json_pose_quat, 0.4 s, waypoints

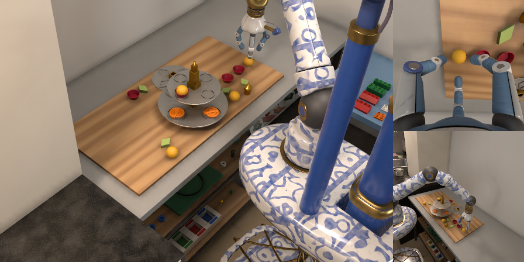R 531 -283 81, 0 0 -100, 34 94 0, 51, tips 0 -34 146, 29 17 146, -29 17 146. Base. Camera -419 944 1188, 50 -51 -71, -69 -72 4
{"arm": {"position": [0.531, -0.283, 0.081], "rotation": [0.001, 0.174, 0.985, 0.002], "gripper": 0.051, "thumb": [0.000, -0.034, 0.146], "index": [0.029, 0.017, 0.146], "middle": [-0.029, 0.017, 0.146]}, "base": [0.000, 0.000, 0.000]}

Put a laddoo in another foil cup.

{"arm": {"position": [0.532, -0.281, 0.068], "rotation": [0.002, 0.173, 0.985, 0.001], "gripper": 0.046, "thumb": [0.000, -0.031, 0.146], "index": [0.026, 0.015, 0.146], "middle": [-0.026, 0.015, 0.146]}}
